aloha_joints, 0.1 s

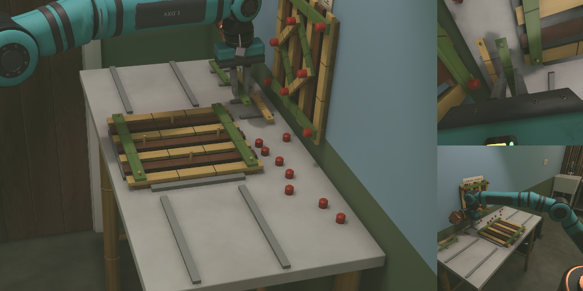R joints 1 39 56 -2 80 -69, 1043 -24 61, 8 -3 -100, -93 36 -8, 17. Camera 56 -1249 853, 52 68 -52, 81 -58 4
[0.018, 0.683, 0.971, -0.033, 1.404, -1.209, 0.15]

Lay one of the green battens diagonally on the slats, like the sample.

[0.047, 0.599, 1.079, -0.034, 1.394, -1.072, 0.00]
